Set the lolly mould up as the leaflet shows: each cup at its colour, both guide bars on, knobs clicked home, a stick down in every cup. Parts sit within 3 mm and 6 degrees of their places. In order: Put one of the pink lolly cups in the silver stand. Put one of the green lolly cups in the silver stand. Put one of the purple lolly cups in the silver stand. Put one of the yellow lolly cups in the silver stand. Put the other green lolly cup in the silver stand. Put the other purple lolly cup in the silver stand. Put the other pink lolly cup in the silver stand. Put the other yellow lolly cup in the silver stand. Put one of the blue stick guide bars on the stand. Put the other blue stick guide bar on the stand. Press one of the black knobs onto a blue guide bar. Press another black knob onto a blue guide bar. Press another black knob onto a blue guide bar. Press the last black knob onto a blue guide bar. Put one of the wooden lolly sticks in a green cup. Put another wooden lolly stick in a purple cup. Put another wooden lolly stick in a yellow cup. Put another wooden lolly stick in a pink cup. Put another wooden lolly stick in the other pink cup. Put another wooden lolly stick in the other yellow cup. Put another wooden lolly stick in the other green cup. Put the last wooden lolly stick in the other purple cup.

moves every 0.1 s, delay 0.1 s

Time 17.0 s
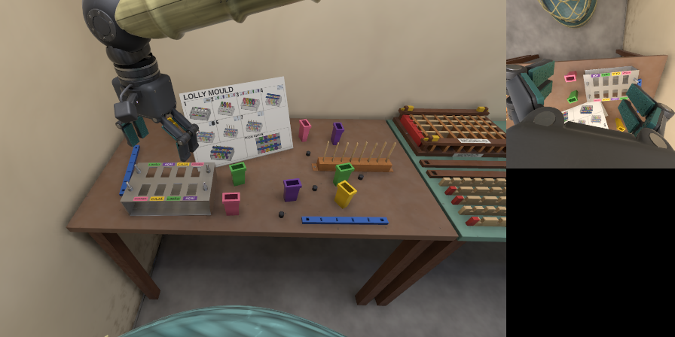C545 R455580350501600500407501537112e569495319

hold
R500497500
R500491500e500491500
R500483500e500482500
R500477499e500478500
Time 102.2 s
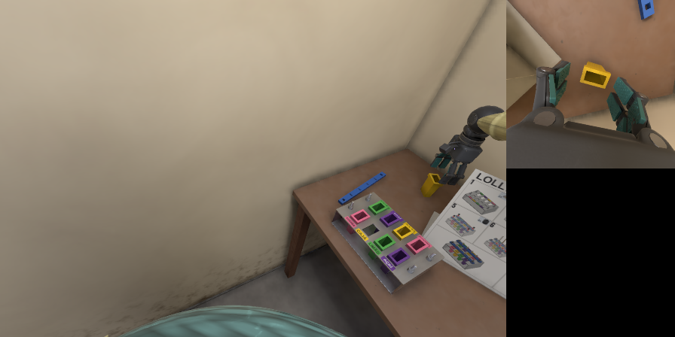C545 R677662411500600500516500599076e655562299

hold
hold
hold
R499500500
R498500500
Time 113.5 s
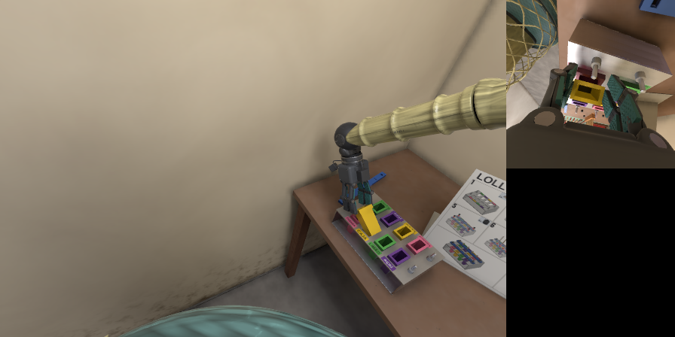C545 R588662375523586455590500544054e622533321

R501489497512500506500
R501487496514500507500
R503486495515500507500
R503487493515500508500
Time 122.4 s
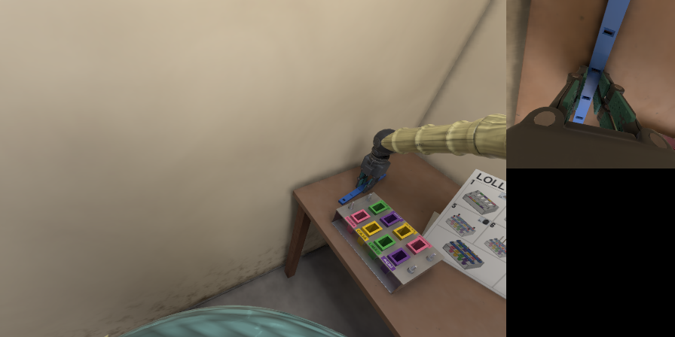C545 R616689419500600500556500417021e628559324

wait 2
R499488499
R497476499500499500500
R491463497500495500500
R484456494500491500500
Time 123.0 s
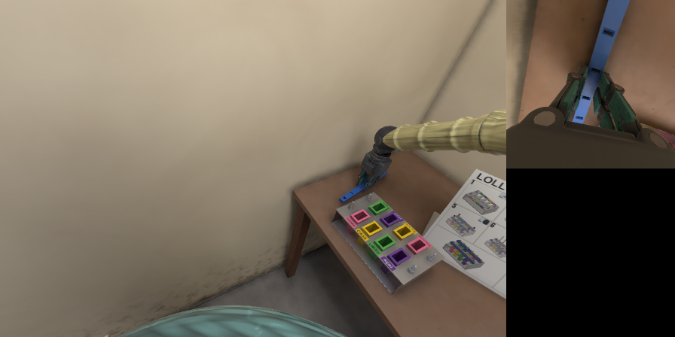C545 R616684419500600500557500418021e629555323

R480453493500489500500
R478453491499487500500e499464489
R477454487499486500500
R477457484499485500500
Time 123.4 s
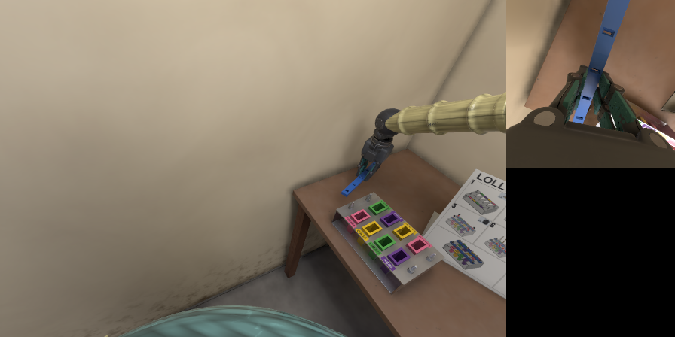C545 R607662415500600500571500430021e630535316

R479466479499484500500
R481477476500483500500
R485488473500482500500
R491495470499482501500
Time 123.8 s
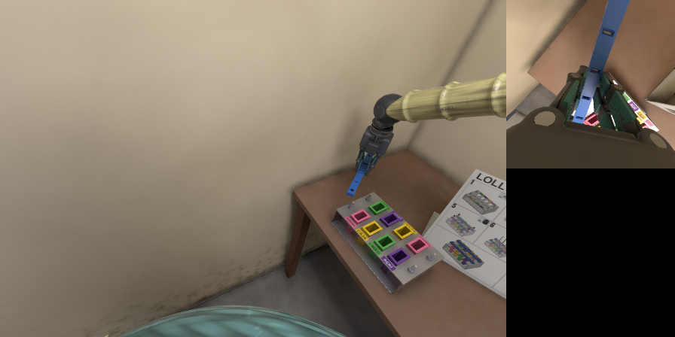C545 R599650407501600501585500447021e631526311

R497498468499482501500
R503499468500482500500
R507500469500482500500
R509500469499483500500
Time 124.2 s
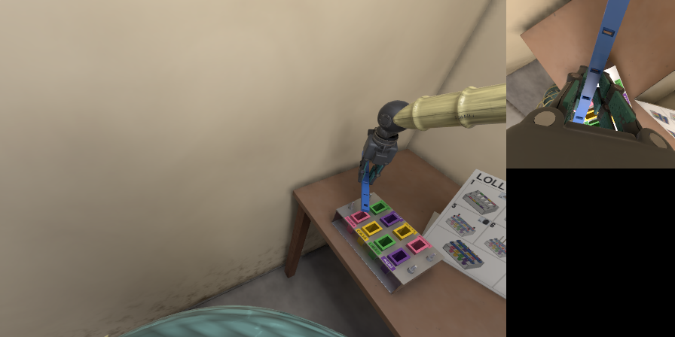C545 R598649393500600501596500472021e638522302

R512500470499483500500e517496478
R514500472500483500500
R515500472500483500500
R516500473499482500500
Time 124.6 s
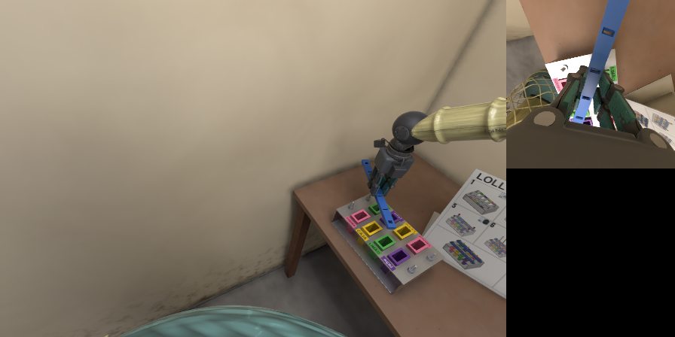C545 R603649380500600501600500498021e647521292

R517501475499483500500
R517502477500485500500
R515503479500486500500
R513504482499487499500
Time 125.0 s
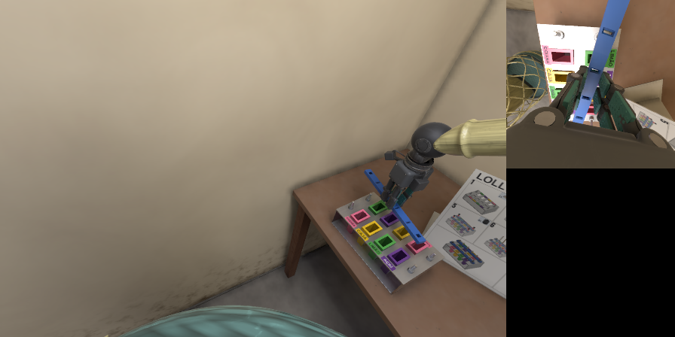C545 R610649369500600500597500524021e655522281

R511506485499489499500
R510508488500491500500
R507510491500494500500
R505512494500496500500
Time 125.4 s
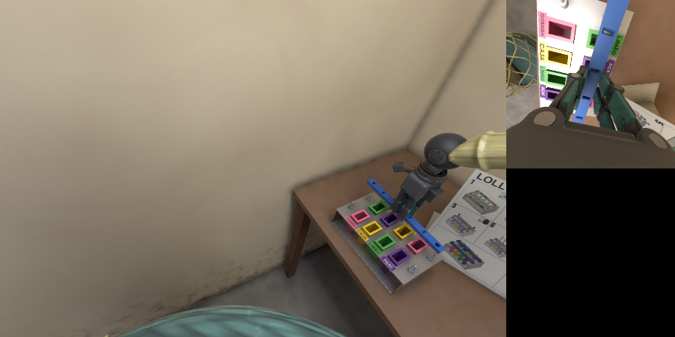C545 R616652362500600500591500541021e660525274

R502510497
R500507499
hold
hold
